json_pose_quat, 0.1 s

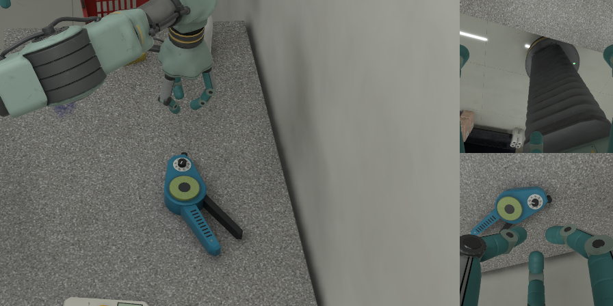R 592 -432 217, 0 0 -100, 100 -4 0, 25, tips 0 -20 147, 18 10 146, -18 10 147. L 447 -74 384, 0 0 -100, 0 -100 0, 142, tips 0 82 147, 71 -41 147, -71 -41 147. Camera -208 -1025 1211, 57 34 -75, 59 -80 8
{"right": {"position": [0.592, -0.432, 0.217], "rotation": [0.001, 0.720, 0.694, -0.001], "gripper": 0.025, "thumb": [0.000, -0.020, 0.147], "index": [0.018, 0.010, 0.146], "middle": [-0.018, 0.010, 0.147]}, "left": {"position": [0.447, -0.074, 0.384], "rotation": [0.001, -1.000, 0.000, 0.000], "gripper": 0.142, "thumb": [0.000, 0.082, 0.147], "index": [0.071, -0.041, 0.147], "middle": [-0.071, -0.041, 0.147]}}

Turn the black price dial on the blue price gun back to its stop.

{"right": {"position": [0.592, -0.431, 0.190], "middle": [-0.018, 0.010, 0.146]}, "left": {"position": [0.447, -0.075, 0.358], "rotation": [0.000, -1.000, 0.000, 0.000]}}
